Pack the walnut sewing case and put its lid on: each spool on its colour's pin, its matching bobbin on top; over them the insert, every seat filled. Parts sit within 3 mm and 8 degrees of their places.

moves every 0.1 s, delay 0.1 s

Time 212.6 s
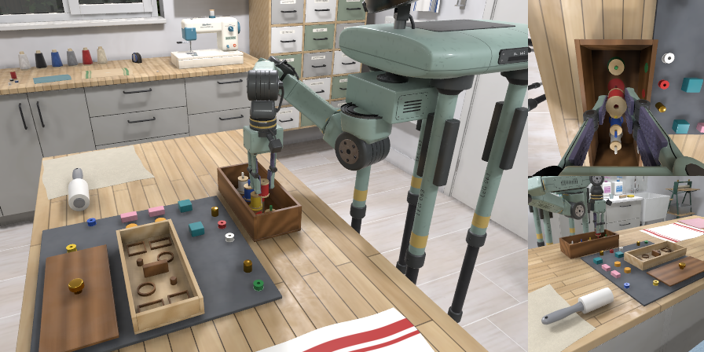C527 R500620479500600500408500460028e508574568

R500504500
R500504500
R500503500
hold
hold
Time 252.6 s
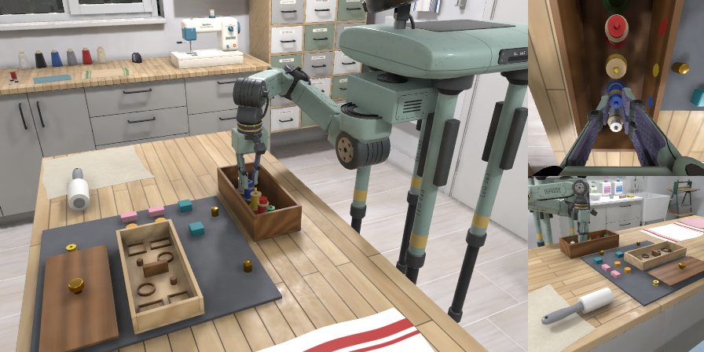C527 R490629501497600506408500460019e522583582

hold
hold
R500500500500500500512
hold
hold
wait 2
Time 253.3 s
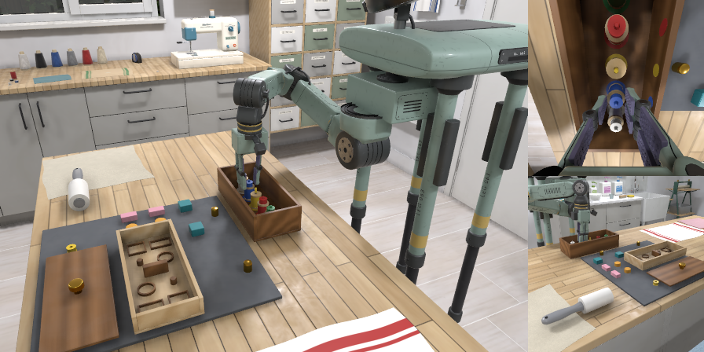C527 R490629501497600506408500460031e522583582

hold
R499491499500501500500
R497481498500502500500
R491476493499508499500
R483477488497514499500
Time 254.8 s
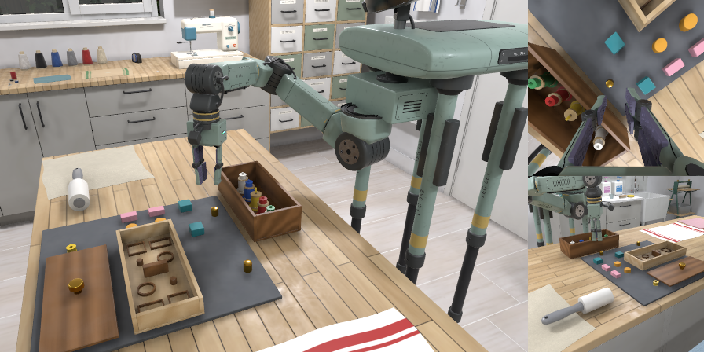C527 R466618484499600495404501527031e507573566

R477500483497519502500e483511488
R477501484497519503500e486507488
R476500484497519503500e489499486
R476500483497519503500e491494485
R476501483497519503500e490499485
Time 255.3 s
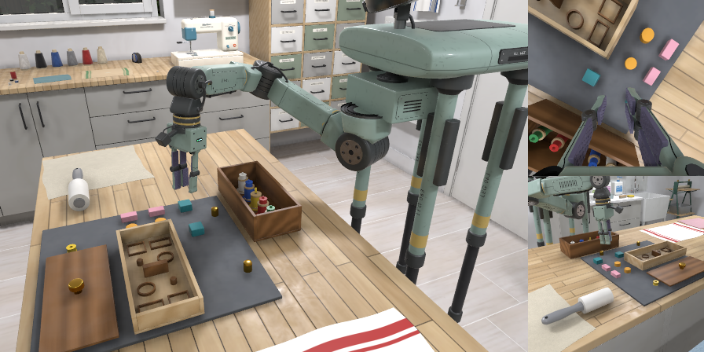C527 R451618474493599490422500562031e499575558

R476501484497519503500e486507484
R476501484498518503500e486508484
R476501483498518504500
R476502483498519504500
R477502484498519504500
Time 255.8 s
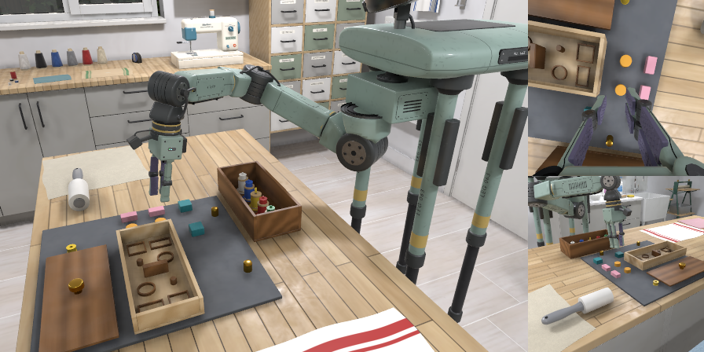C527 R438619464484598490449500586031e492576549

R477501484499519504500e490500479
R476501484499518504500e486509477
R476502484499519504500e487508476
R476503484499519504500
R476502484500519504500
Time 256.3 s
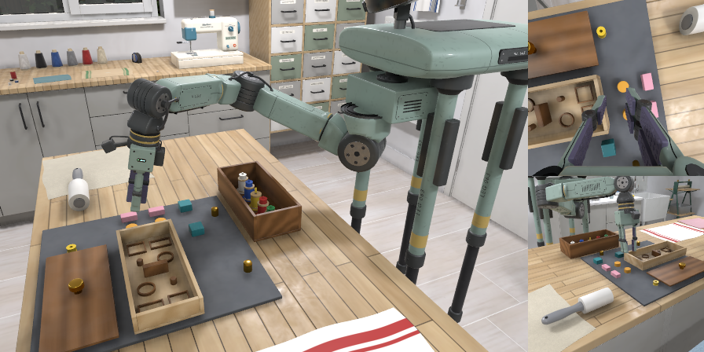C527 R427620456476597495479500598031e486577536

R476502484500519504500
R477503484500518504500
R476503484500519505500
R477502484501519505500
R477502484501519504500
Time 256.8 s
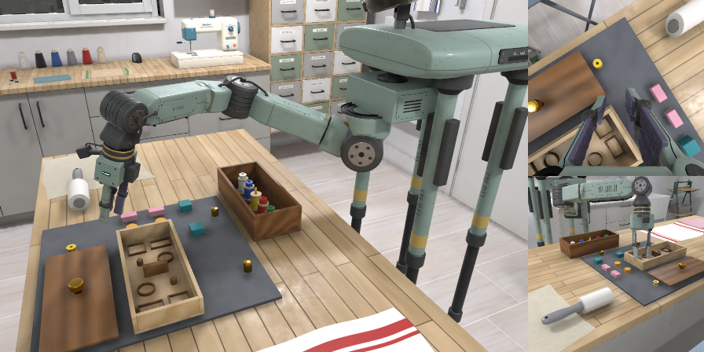C527 R413622447470595505515500599031e482577519

R476503484501519504500
R476503485501518504500
R478503485501517504500
R480502486502516503500
R485502490502512503500
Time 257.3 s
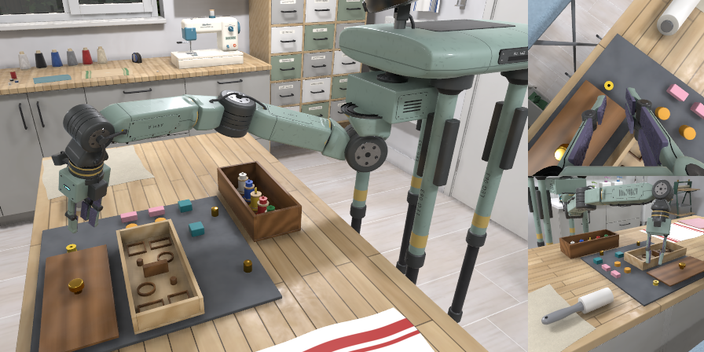C527 R400623438469593519551500586031e481580494

R491501493501507502500
R495500497
R498500499500501501500
hold
R500500500
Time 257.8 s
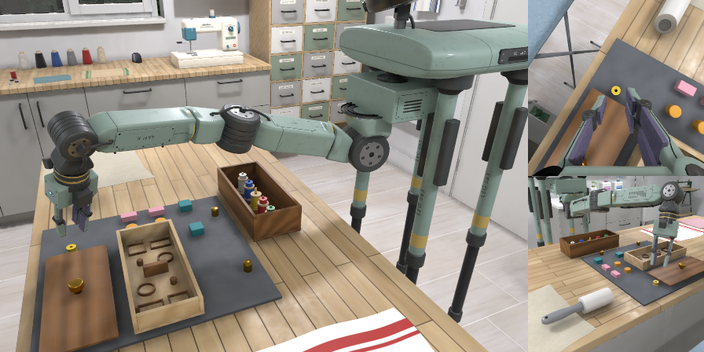C527 R396624436469592523559500580031e484584478

hold
hold
hold
R497508502500500500496
R493517505
R491525507
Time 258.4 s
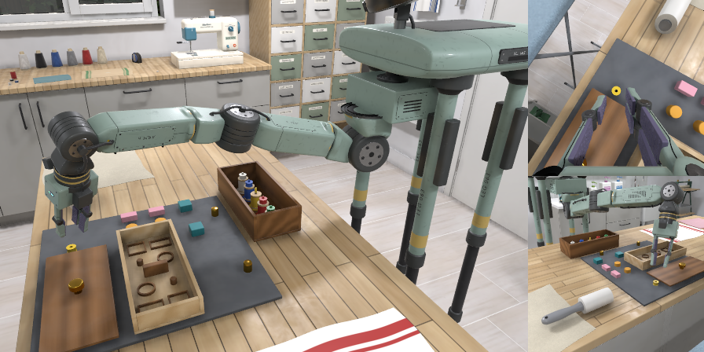C527 R396625436468592523559500581031e484584478

R491525507
R492523506
R493518504
R496510502
hold
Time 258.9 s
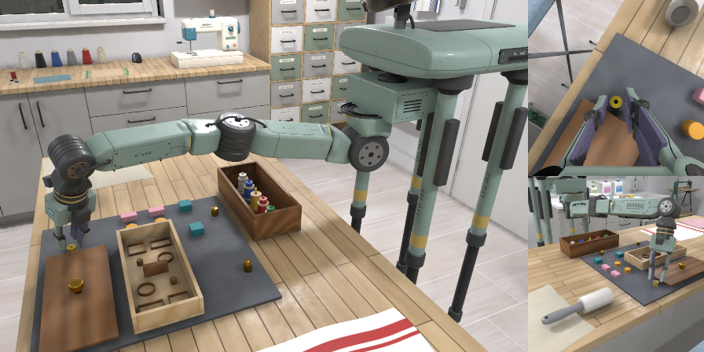C527 R391637439469592523559500580027e482590480

hold
hold
hold
R500500500500500500485
hold
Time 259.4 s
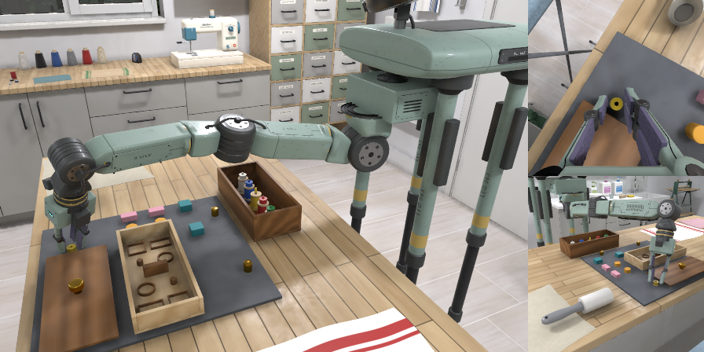C527 R391638439469592523559500580027e482591480

hold
hold
hold
hold
R500500500500500500504
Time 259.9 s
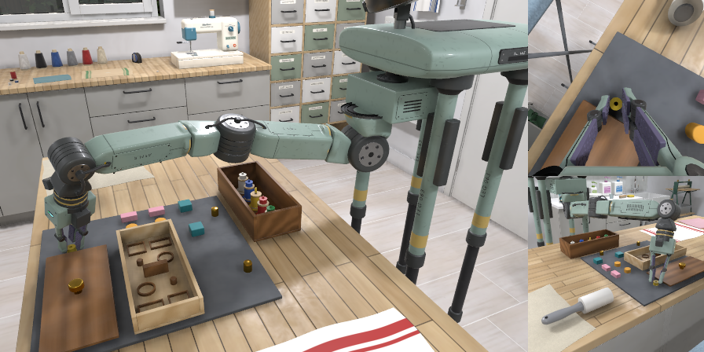C527 R391638439468592523559500580020e482591480

hold
hold
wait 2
R502492501
R506483502
R516481507500501500500
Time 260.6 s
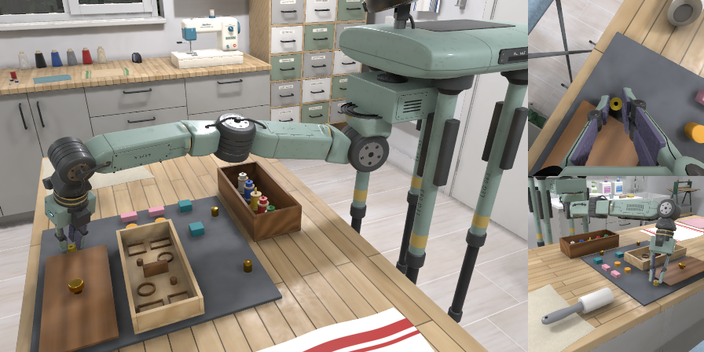C527 R391637439468592523559500581020e482590480

R526485513500502500500
R535487518500503499500
R543488521500503499500
R548489523500504499500
R550490524500504498500
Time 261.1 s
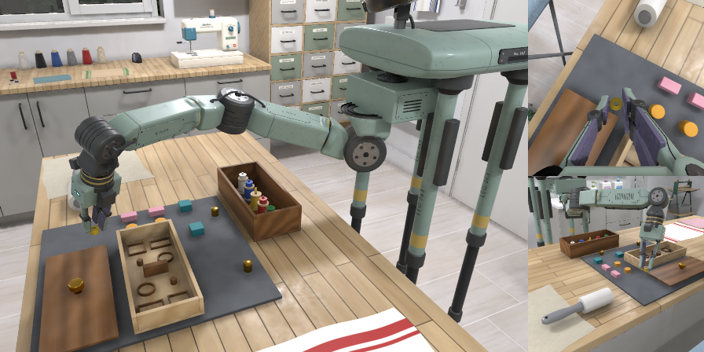C527 R406628447468592524562501579020e481579504

R550490524500504498500
R549490523500504498500
R549490523500504498500
R549490524500504498500
R549491524500504499500e516488531
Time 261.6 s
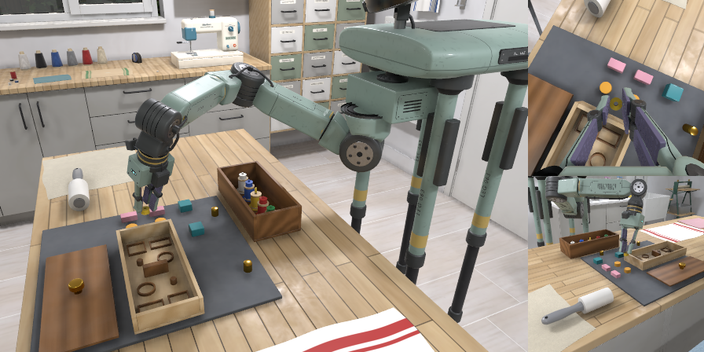C527 R430623458470592526566501575020e487569527

R550491524500505499500e517490530
R549492523500504498500
R550492523501504498500e514498527
R549493523501504499500e509507526
R549495523500504499500e512504525
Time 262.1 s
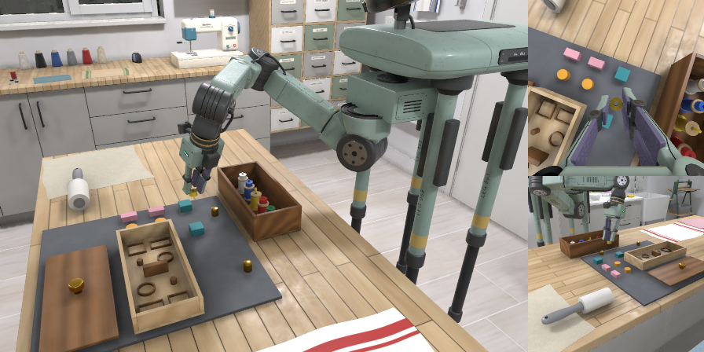C527 R460618472472592527572501570020e496564544

R549496524500505498500e517498524
R550497524501504498500e519496523
R548501522501504499500e518497521
R543505520500504499500
R532509516500503498500
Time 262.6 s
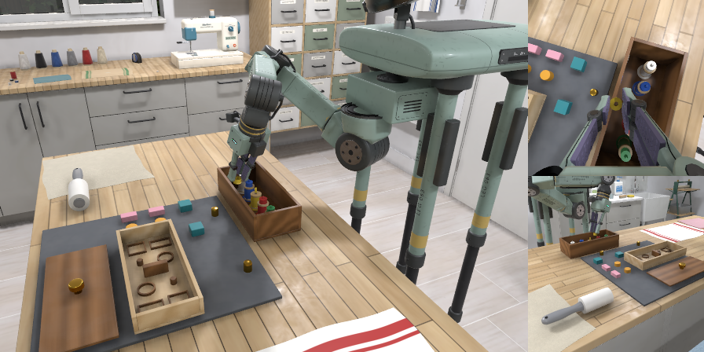C527 R484616484473592529576501565020e505564557

R517514508
R507513502
hold
R500501500
hold
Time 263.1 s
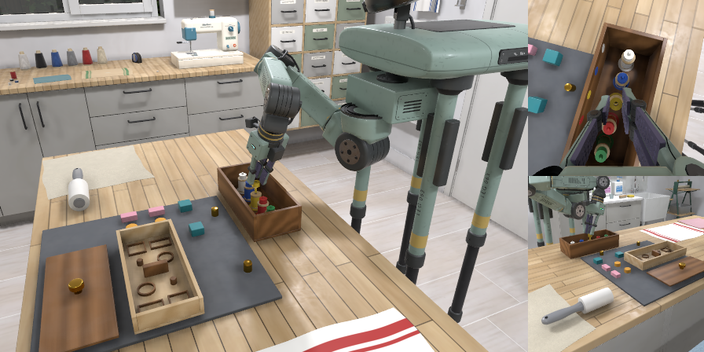C527 R495622490476592531578500563020e508565561

hold
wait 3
R500501500
R500502500
R500503500
R500505500
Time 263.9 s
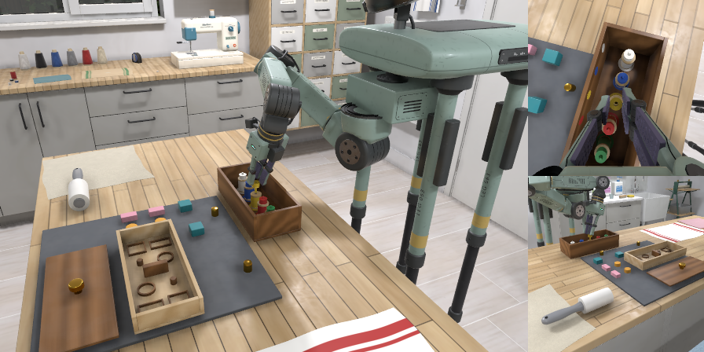C527 R495622490476592530578500563020e508565562

R500505500
R500505500
R500505500
R500505500
R500505500
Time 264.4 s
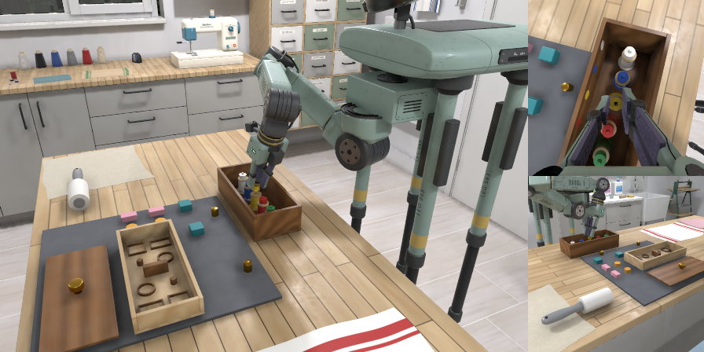C527 R495625490476592530578500563020e507566562

R500505500
R500505500
R500505500
hold
R500501500
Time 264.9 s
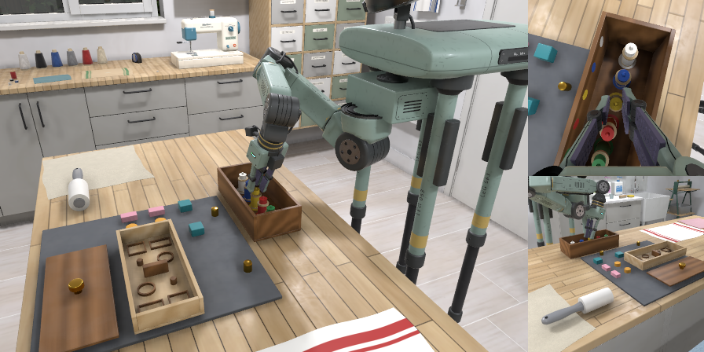C527 R495627490476592530578500563020e507567561

hold
hold
R500501500500500500512
hold
hold
hold
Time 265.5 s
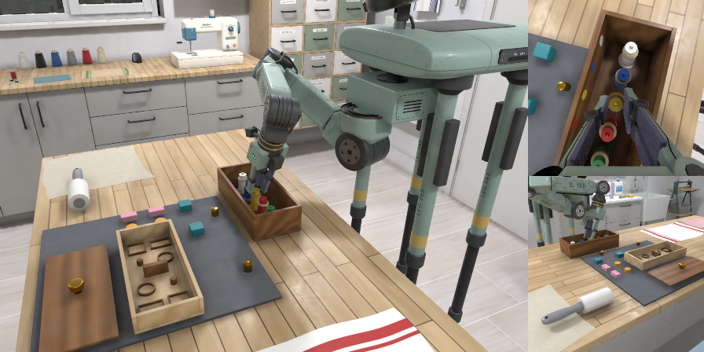C527 R495628490476592530578500563028e507567561

hold
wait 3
R500491499
R498482497500499500500e500498499
R492476489499494499500
R486476480498489497500
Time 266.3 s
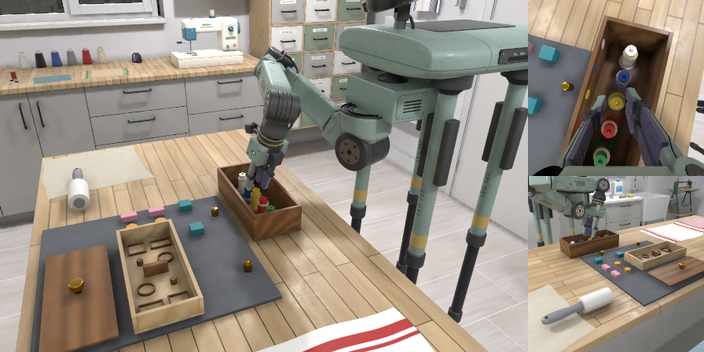C527 R495625489476592530578500563032e507566561

R480484472497486497500
R477494468496484496500
R476500466497482496500
R476502466497482496500
R477504467497483496500
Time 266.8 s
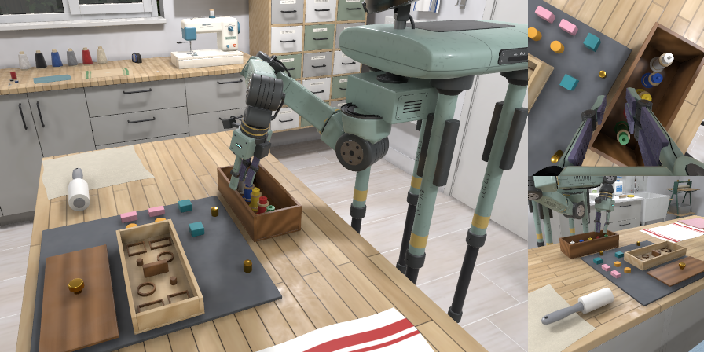C527 R484617474476595519558499581032e499569553

R476504466497482496500e479517479
R477505466497482496500
R477505467497483496500
R477506467498483496500
R477506466498482496500
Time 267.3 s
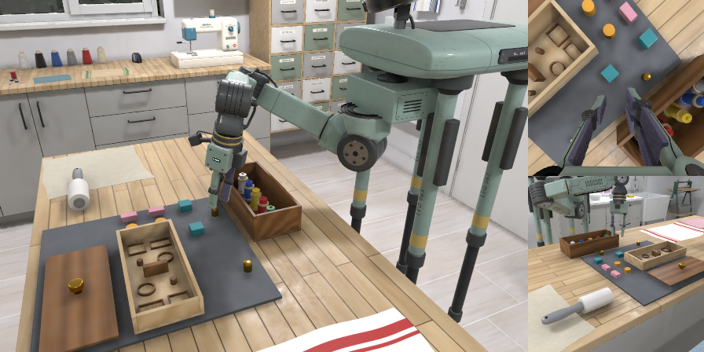C527 R472619456480598507529499596032e489576541

R476506466498482495500
R477506467499483495500
R477506467499483496500
R476506466500482496500
R476506466500482496500
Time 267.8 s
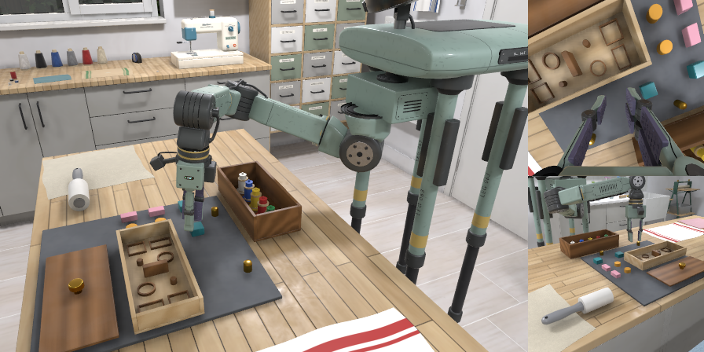C527 R460622438489599500497500600032e482582525

R477506467500483496500
R479506469500484496500
R481505473501485496500
R486504480501489498500
R491503487500493499500
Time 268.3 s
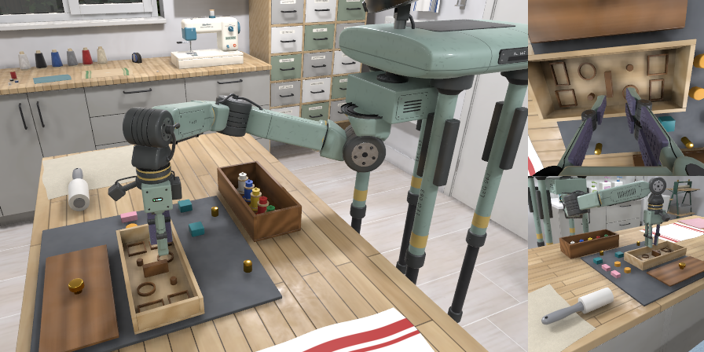C527 R448625421499600500466500594032e479586503

R495501493
hold
R500500500500500501500
hold
hold
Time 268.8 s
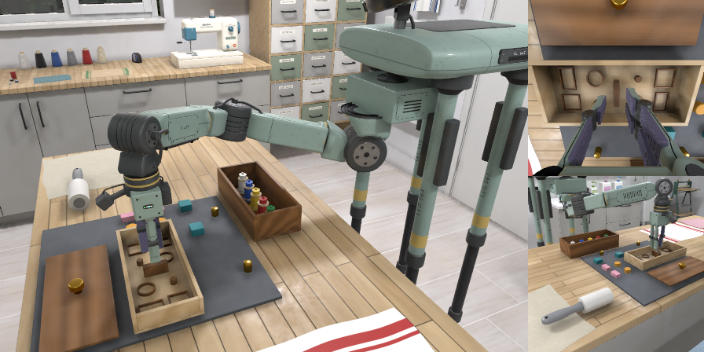C527 R445626417500600500460500592032e479586498

R500505500500500500493
R500511500
R500517500
R500520500
R499518500
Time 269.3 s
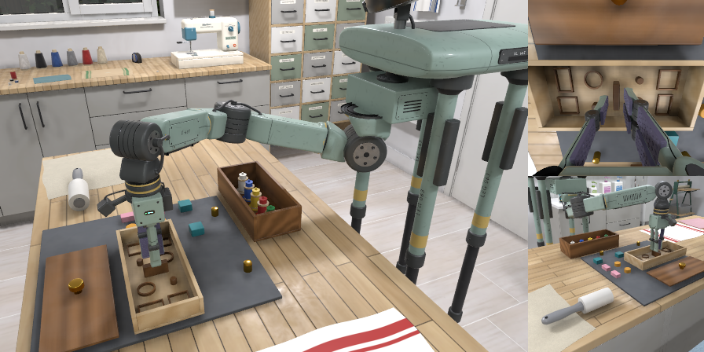C527 R445629417500600500460500592025e479588499

R499513500
R500506501
hold
hold
hold
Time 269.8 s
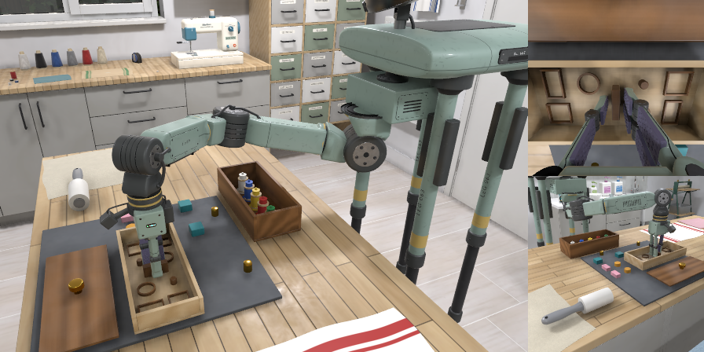C527 R445636418500600500460500592025e478591500

R500500500500499500482
hold
hold
hold
hold
hold
